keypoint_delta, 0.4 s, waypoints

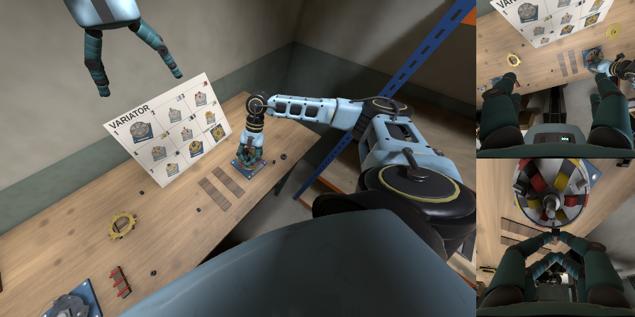R 39 518 333, -11 93 -35, 95 0 -30, 7, tips 18 -11 130, 19 12 132, -19 6 130, -19 -6 130. L -188 166 303, 0 100 0, 89 0 45, 112, tips 19 66 131, 19 -66 131, -19 -66 131, -19 66 131. Base. Camera 620, 0 83 55, 100 0 0

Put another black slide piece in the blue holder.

R495507496508500496496500501t500508497i500486494m500489495r500510495 L501500500500500500500500500 B500500500
